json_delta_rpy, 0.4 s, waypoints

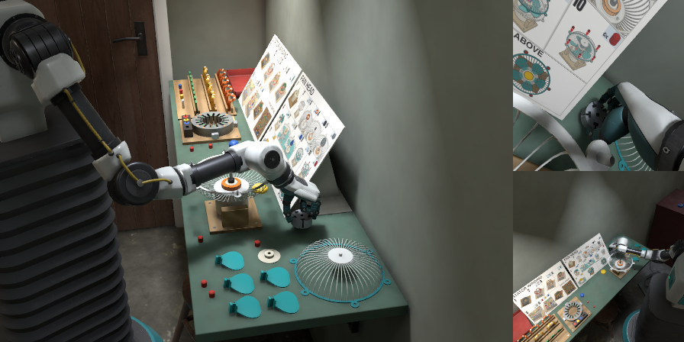R 496 -486 41, 0 0 -100, 88 -47 0, 33, tips 15 14 124, 15 79 125, 7 44 67, -10 40 59, -21 40 54. Base. Camera -338 -1302 848, 55 67 -50, 77 -64 -1

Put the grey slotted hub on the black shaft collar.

{"arm": {"position": {"x": 1.2, "y": 1.5, "z": 39.0}, "rotation": {"roll": 0.6, "pitch": -0.1, "yaw": 0.8}, "grip": 0.19, "thumb": {"thumb_x": 1.0, "thumb_y": 18.8, "thumb_z": -2.8}, "index": {"index_x": 2.0, "index_y": -18.7, "index_z": -2.7}, "middle": {"middle_x": 0.0, "middle_y": 0.0, "middle_z": -2.5}, "ring": {"ring_x": 0.0, "ring_y": 1.0, "ring_z": -1.6}, "little": {"little_x": -0.3, "little_y": 1.3, "little_z": -2.0}}, "base": {"forward": 0.1, "left": 0.1, "turn_left": 0.0}}
